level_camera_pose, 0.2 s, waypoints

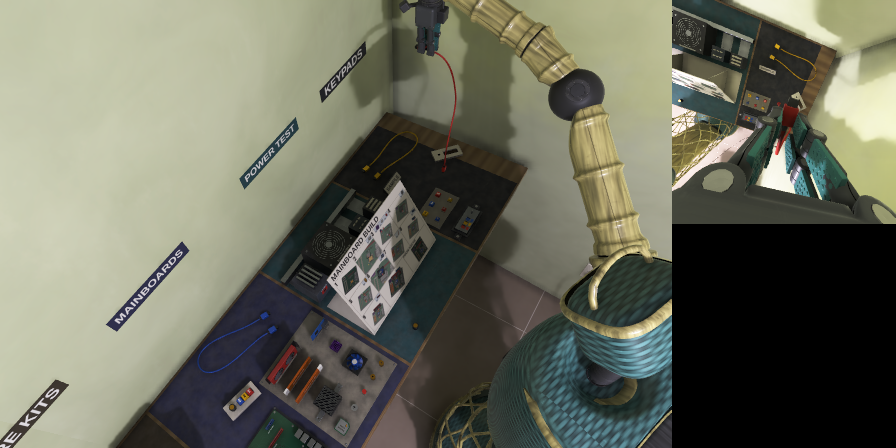R 167 931 1179, 0 100 -1, 52 1 86, 16. Base. Camera 1513, -10 85 53, 99 11 0
R542733545500600499552501586016 B500500500

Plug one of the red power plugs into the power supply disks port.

R541740546501600499549501587000
